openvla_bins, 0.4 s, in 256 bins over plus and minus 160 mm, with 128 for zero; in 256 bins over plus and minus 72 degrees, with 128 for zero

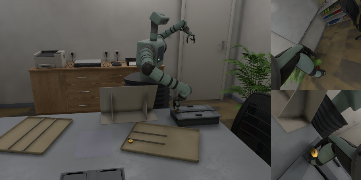R 297 142 1649, 0 95 31, -27 -30 92, 23, tips 13 15 104, 13 64 105, 5 37 63. L 555 -480 2273, 0 95 31, -92 -12 37, 34, tips 12 -7 105, 12 -72 105, 5 -37 62. Base. Camera 742, 0 -95 -31

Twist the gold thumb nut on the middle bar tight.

130 129 130 128 76 111 60 127 128 129 128 127 128 128 127 128 128 128 128 128 128 128 108 128 128 128 128 128 128 128 128 128 128 128 128
